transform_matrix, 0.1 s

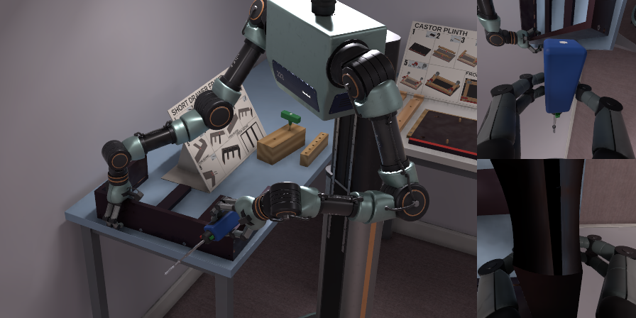R 553 -254 9, 0 0 -100, 80 60 0, 36, tips 0 -27 129, 12 26 131, -12 26 131. L 402 137 207, 35 -70 -62, -37 50 -78, 35, tips 0 29 146, 12 -23 144, -12 -23 144. Base. Camera 1035 1474 1270, -39 -77 -51, -89 45 0
right matrix: -0.598 0.802 -0.002 0.553 0.802 0.598 0.001 -0.254 0.002 -0.001 -1.000 0.009; gripper: 0.036; thumb: 0.000 -0.027 0.129; index: 0.012 0.026 0.131; middle: -0.012 0.026 0.131
left matrix: -0.860 -0.369 0.353 0.402 -0.504 0.503 -0.702 0.137 0.082 -0.782 -0.618 0.207; gripper: 0.035; thumb: 0.000 0.029 0.146; index: 0.012 -0.023 0.144; middle: -0.012 -0.023 0.144
base: 0.000 0.000 0.000

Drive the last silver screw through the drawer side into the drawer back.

right matrix: -0.597 0.802 -0.020 0.543 0.802 0.598 -0.001 -0.254 0.011 -0.016 -1.000 -0.011; thumb: 0.000 -0.027 0.130
left matrix: -0.915 -0.261 0.308 0.383 -0.403 0.622 -0.671 0.148 -0.016 -0.738 -0.675 0.181; gripper: 0.021; thumb: 0.000 -0.010 0.128; index: 0.012 0.009 0.129; middle: -0.012 0.010 0.128
